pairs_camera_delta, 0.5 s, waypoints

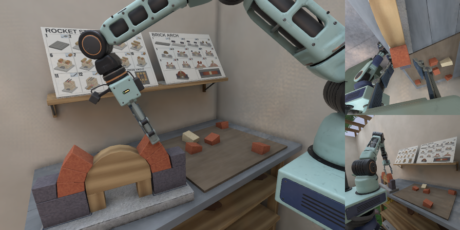R -71 54 561, 42 82 39, -37 -24 90, 71. Base. Camera 1222, -5 -96 -27

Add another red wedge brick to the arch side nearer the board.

position x=+53 y=-55 z=+41 rotation rx=-0.8 ry=+4.4 rz=+4.0 | base forward=+0 left=+0 turn_left=+0.0
